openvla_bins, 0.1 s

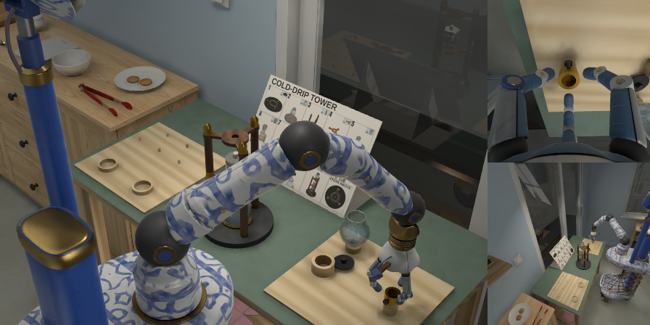R 357 302 1608, 0 81 58, -26 -56 78, 52, tips 0 -33 146, 29 17 146, -30 17 147. Base. Camera 1256, -1 -82 -57

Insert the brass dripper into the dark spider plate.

128 130 130 128 128 128 78 128 129 128 127 128 128 129 128 128 128 128 128
